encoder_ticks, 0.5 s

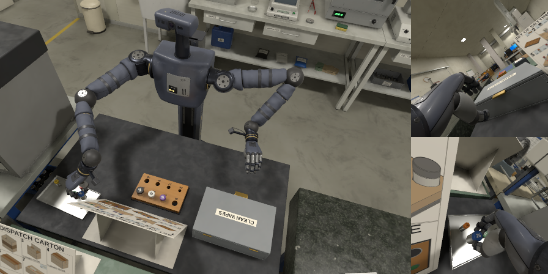R joints 82 30 -95 66 -131 76 -90, 704 -271 873, 0 0 -100, 71 -71 0, 17, tips 15 29 124, 24 62 126, 6 61 125, -10 41 57, -22 41 52. L joints 39 109 -91 138 -54 -59 137, 397 440 957, 70 15 -70, -68 -15 -72, 50, tips 15 -15 124, 21 -79 126, 4 -79 125, -12 -80 122, -27 -82 110. Torso joints 670. Base. Camera 1116 363 2005, -62 -12 -77, -27 96 6
2981,2389,969,2800,560,2916,1024,17,15,29,124,24,62,126,6,61,125,-10,41,57,-22,41,52,2489,3291,1011,3620,1437,1371,3611,50,15,-15,124,21,-79,126,4,-79,125,-12,-80,122,-27,-82,110,670,0,0,2048

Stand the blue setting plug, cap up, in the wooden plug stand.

3025,2464,977,2987,573,2980,1038,2,18,56,114,22,46,120,6,49,119,-11,43,56,-21,41,52,2489,3292,1010,3621,1436,1371,3612,49,15,-15,124,21,-79,126,4,-79,125,-12,-80,122,-27,-82,110,670,0,0,2048
